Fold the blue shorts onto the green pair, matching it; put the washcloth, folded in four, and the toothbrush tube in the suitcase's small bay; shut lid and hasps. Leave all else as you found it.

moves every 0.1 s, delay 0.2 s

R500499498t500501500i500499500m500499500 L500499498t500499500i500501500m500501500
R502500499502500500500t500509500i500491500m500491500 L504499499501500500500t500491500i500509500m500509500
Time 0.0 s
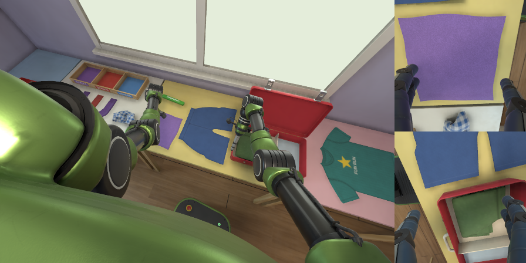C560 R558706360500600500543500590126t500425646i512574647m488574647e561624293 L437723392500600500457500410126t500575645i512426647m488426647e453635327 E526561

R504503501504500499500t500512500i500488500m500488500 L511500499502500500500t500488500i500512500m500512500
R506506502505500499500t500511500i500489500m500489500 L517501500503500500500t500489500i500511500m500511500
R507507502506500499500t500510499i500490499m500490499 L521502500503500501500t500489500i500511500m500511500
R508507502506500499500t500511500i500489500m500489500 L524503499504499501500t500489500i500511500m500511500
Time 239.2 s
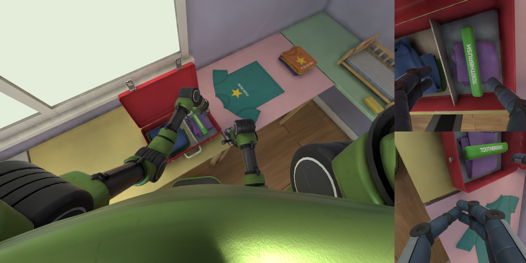C569 R546719327480585549468447579000t500494644i512503646m488503646e557652228 L500716355481598498596519519088t500553645i512448646m488448646e460648273 E494569

L485480498500517510500
L484481498501517511500
L482481497502518511500
L481481497503519511500
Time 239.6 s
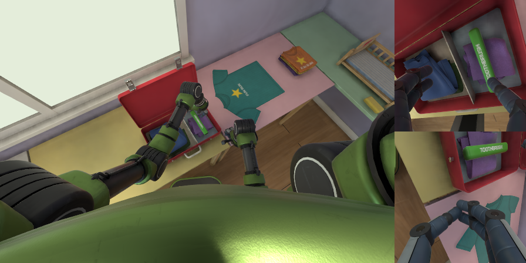C569 R546719327480585549468447579000t500494644i512503646m488503646e557652228 L496710354471596501596529502088t500553645i512448646m488448646e460647274 E494569

L479481497503519511500
L478482498503519512500
L478481499502519512500
L478481499502519512500
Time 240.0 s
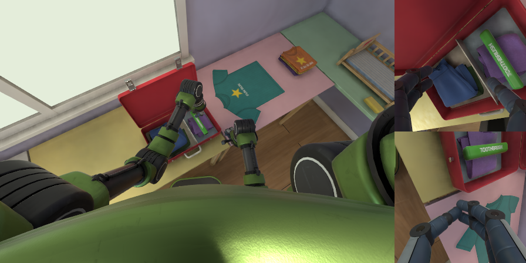C569 R546719327480585549468447579000t500494644i512503646m488503646e557652228 L488703354459590513588543479088t500553645i512448646m488448646e460648271 E494569

L477480500503518511500
L477480501503517509500
L477479503504517507500
L477479505504517506500
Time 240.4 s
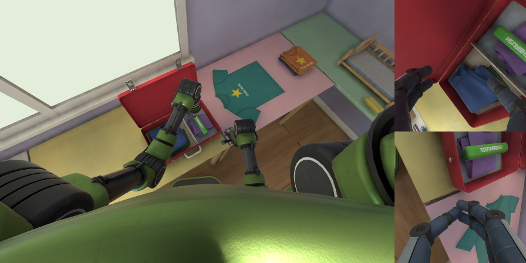C569 R546719327480585549468447579000t500494644i512503646m488503646e557652229 L480696354452583527574555461088t500553645i512448646m488448646e458650268 E494569

L477479507504516505500
L477480509504514505500
L479481510504513504500
L480482510504512504500
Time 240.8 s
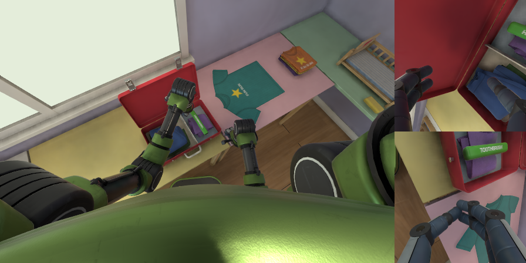C569 R546719328480585549468447579000t500494644i512503646m488503646e557652229 L472688356453578541560563450088t500553645i512448646m488448646e455651264 E494569

L481483509503511503500
L482484509503510503500
L484485508502509502500
L486487507502508502500
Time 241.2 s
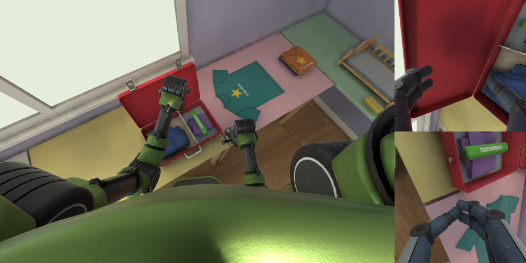C569 R546719328480585549468447579000t500494644i512503646m488503646e557652229 L465682361457574552548567444088t500553645i512448646m488448646e453652263 E494569

L487488507502507502500
L488490506502507502500
L489490506502506502500
L491491505502505502500
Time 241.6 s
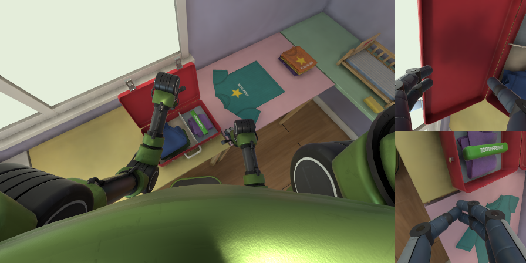C569 R546719328480585549468447579000t500494644i512503646m488503646e557652229 L460677364461572557542570441088t500553645i512448646m488448646e452652263 E494569

L493493503
hold
hold
hold
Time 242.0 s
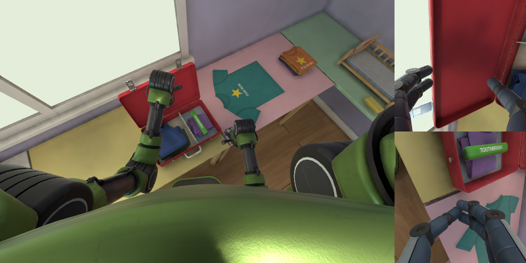C569 R546719328480585549468447579000t500494644i512503646m488503646e557652229 L456674366463569562535572440088t500553645i512448646m488448646e451652263 E494569

L499500501
L498500504500501500500
L496501507
L494501509
L492502511
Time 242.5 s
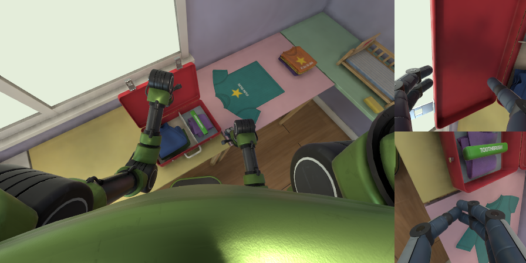C569 R546719328480585549468447579000t500494644i512503646m488503646e557652229 L456674367463569562535572440088t500553645i512448646m488448646e451652264 E494569

L491503513499500499500
L491504515
L490505517
L488507518
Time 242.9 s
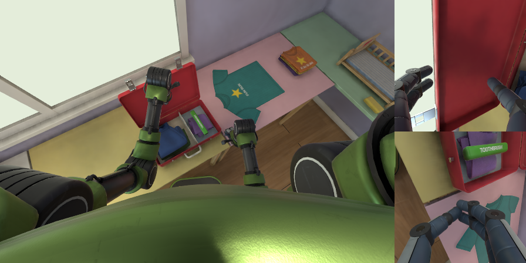C569 R546719328480585549468447579000t500494644i512503646m488503646e557652229 L453675371464570562535572440088t500553645i512448646m488448646e451651267 E494569

L487509519
L488511519
L489511517
L493512511
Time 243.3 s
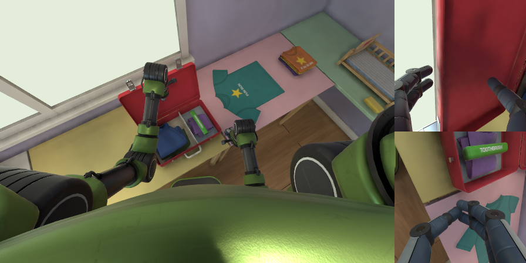C569 R546719327480585549468447579000t500494644i512503646m488503646e557652228 L449678378464570561535571439088t500553645i512448646m488448646e451649272 E494569

L496513506500500500500
L498513502
L499512501
L499510500
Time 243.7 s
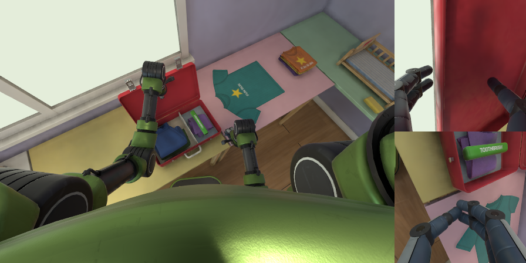C569 R546719327480585549468447579000t500494644i512503646m488503646e557652228 L446682383464571561535571439088t500553645i512448646m488448646e450648275 E494569

L500508499
L501505496
L503501494
L504497491
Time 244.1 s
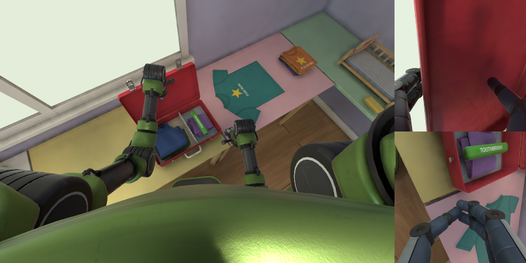C569 R546719327480585549468447579000t500494644i512503646m488503646e557652228 L446686384464570561535571439088t500553645i512448646m488448646e450648275 E494569

L506495489
L507495486501500500500
L509494483
L510493481501500501500
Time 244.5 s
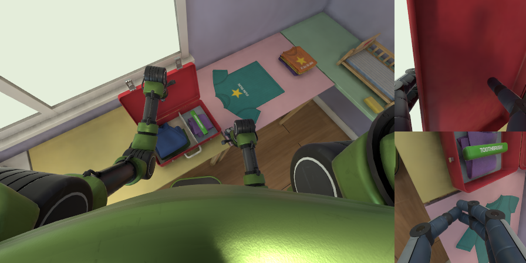C569 R546719327480585549468447579000t500494644i512503646m488503646e557652228 L447686381464571561535571439088t500553645i512448646m488448646e450649273 E494569

L511492480
L511493480501500501500m500501501
L511494481i500502501
L509495483m500502501
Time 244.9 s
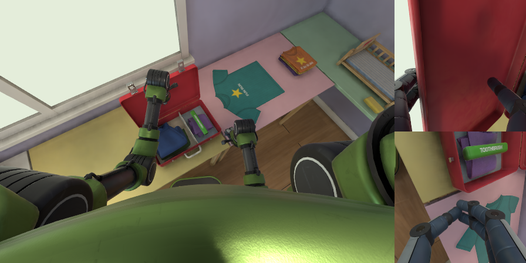C569 R546719327480585549468447579000t500494644i512503646m488503646e557652228 L451684375464570562535572439089t500553645i512447646m488447646e451650268 E494569

L507496486501500501500
L506497489m500502500
L504498491
L502499495501499500500
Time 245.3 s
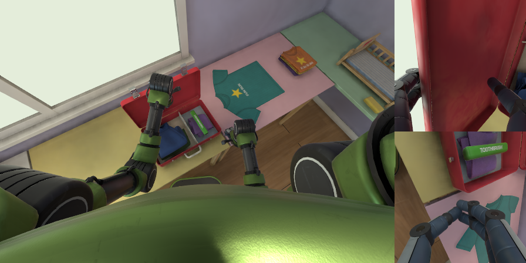C569 R546719327480585549468447579000t500494644i512503646m488503646e557652229 L454682369464569563534572440088t500553645i512448647m488448647e451652263 E494569

L501499497
Li500501500
hold
hold
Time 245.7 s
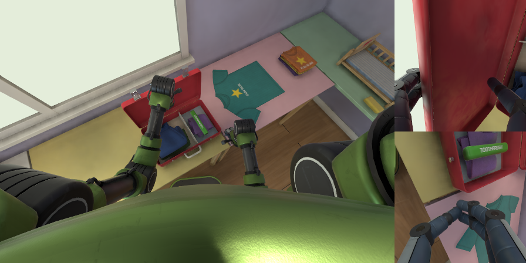C569 R546719328480585549468447579000t500494644i512503646m488503646e557652229 L455682368463568563534573441088t500553645i512448647m488449647e451652261 E494569

L501498497t500491500i500499500m500499500
L502497495t500488500
L503496493t500488500
L503496493501500500500t500488500
L504495493t500499500i500502500m500502500
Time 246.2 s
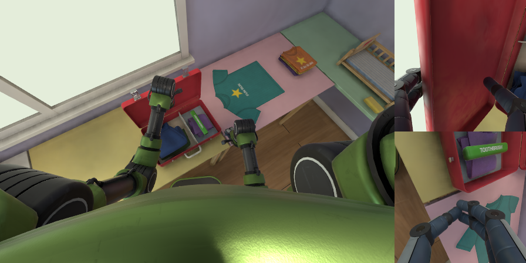C569 R546719327480585549468447579000t500494644i512503646m488503646e557652229 L456681367463568563534573441080t500544645i512448647m488448647e451652261 E494569

L504495492t500494499i500508500m500508500
L504495491501500501500t500487497i500515500m500515500
L504496491t500479495i500519499m500519499
L505496490t500484496
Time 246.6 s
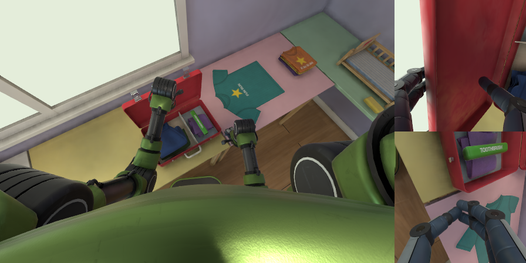C569 R546719327480585549468447579000t500494644i512503646m488503646e557652229 L457680364463568563534574442068t500537645i512451647m488451647e451653259 E494569

L506497489t500480494i500521496m500521496
L506497488t500512504i500504500m500504500
L507497487i500500501m500500501
L508497485i500495502m500495502
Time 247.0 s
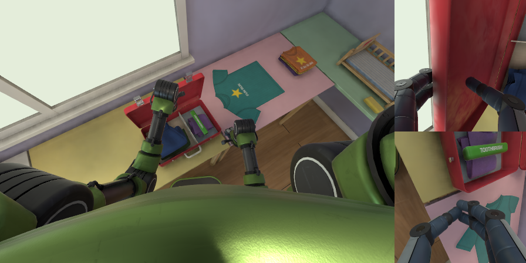C569 R546719328480585549468447579000t500494644i512503646m488503646e557652229 L459678361462567564534574442025t500514640i512472645m488472645e451653257 E494569

L509497484
L509498483i500499500m500499500
L510499482
L510501481
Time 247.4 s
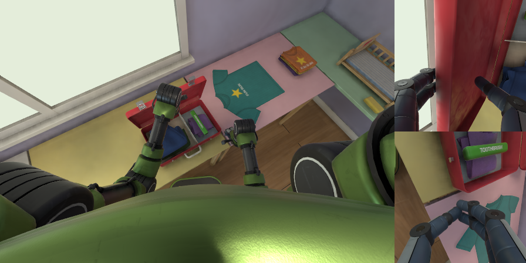C569 R546719328480585549468447579000t500494644i512503646m488503646e557652229 L462678357462567564534574442046t500532645i512469647m488469647e450654253 E494569

L510503480
L511504480
L511505479
L512506478
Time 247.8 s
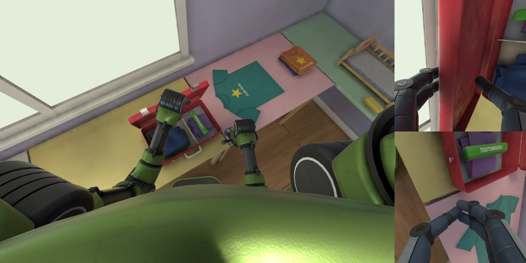C569 R546719328480585549468447579000t500494644i512503646m488503646e557652229 L466678350462567564534574442047t500533645i512468647m488468647e449654249 E494569

L512507477
L513508477
L513510477
L513511477
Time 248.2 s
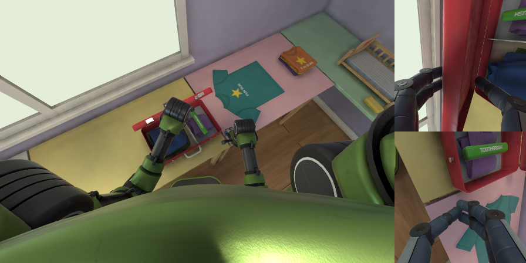C569 R546719328480585549468447579000t500494644i512503646m488503646e557652229 L470681342462567564534574442047t500533645i512468647m488468647e447655244 E494569

L512512478
L511513478
L511515479
L511517480
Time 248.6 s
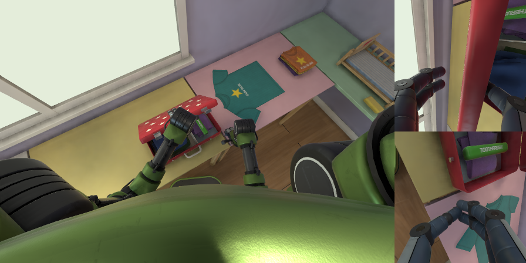C569 R546719328480585549468447579000t500494644i512503646m488503646e557652229 L475685334462567564534574442048t500533646i512468647m488468647e445655239 E494569

L510518482
L509519483
L508520484
L507520486
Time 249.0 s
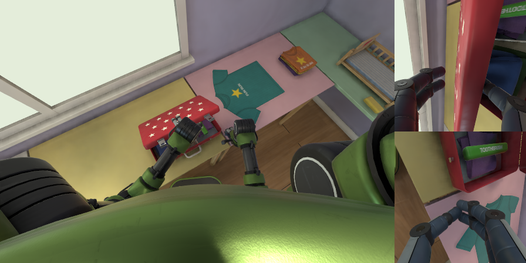C569 R546719328480585549468447579000t500494644i512503646m488503646e557652229 L479691328462567564533574442048t500534646i512468647m488468647e442655236 E494569

L506521487t500499500
L506520489
L505520490
L504519491
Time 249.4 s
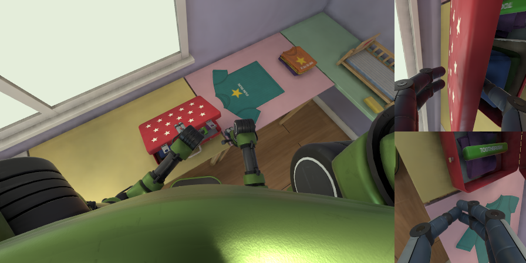C569 R546719328480585549468447579000t500494644i512503646m488503646e557652229 L481699323462567564534575442049t500534646i512468647m488468647e440654234 E494569

L504518492t500498500
L503517493
L503516493
L502516494t500498499
